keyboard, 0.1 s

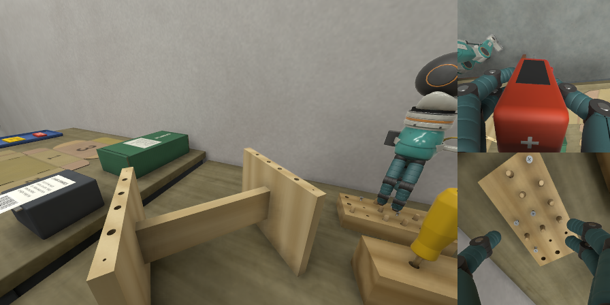R 370 218 301, 0 100 -1, -79 -1 -61, 80, tips 0 -49 145, 12 48 147, -12 47 147. L -527 -65 -33, -1 100 -2, -84 1 54, 35, tips 0 25 144, 12 -27 146, -12 -27 146. Base. Head 0 22. Camera 1069, 0 38 93, 100 0 0

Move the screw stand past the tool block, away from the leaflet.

R> r2 w1 e4 x14 thumb 0 2 0 index 0 -3 0 middle 0 -3 0 L> x15
